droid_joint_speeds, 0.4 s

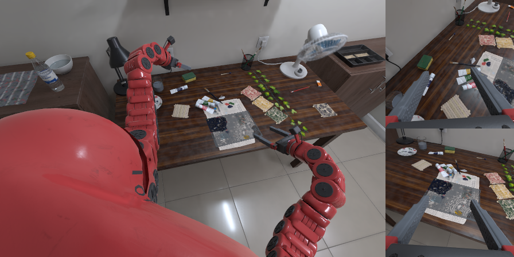R joints 11 9 -2 24 52 -30 125, 667 -7 231, 44 75 -50, 86 -50 0, 80. L joints 37 22 3 13 -141 27 -41, 764 504 331, 77 -9 -63, -11 -99 0, 80. Torso joints 757. Camera 145 40 863, 48 31 -82, 54 -84 0

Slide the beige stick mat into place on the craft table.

[0.03, 0.03, -0.03, 0.05, -0.03, -0.07, 0.21, 0.00, -0.01, 0.00, 0.01, 0.00, 0.01, 0.00, 0.00, 0.00, -0.087]
